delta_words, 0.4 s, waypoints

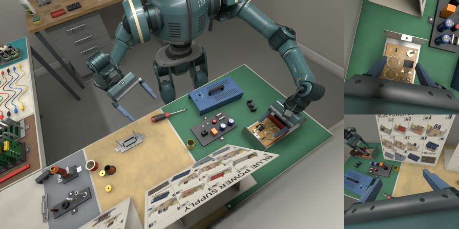R -154 489 336, 61 64 -47, -60 -1 -80, 110. L 365 681 325, -36 91 -20, -49 0 87, 77. Base. Camera 747, -8 85 52, 100 9 0

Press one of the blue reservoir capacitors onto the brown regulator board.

R right 0 L left 49 up 43 away 9 ccw 7 close 36 B500500500
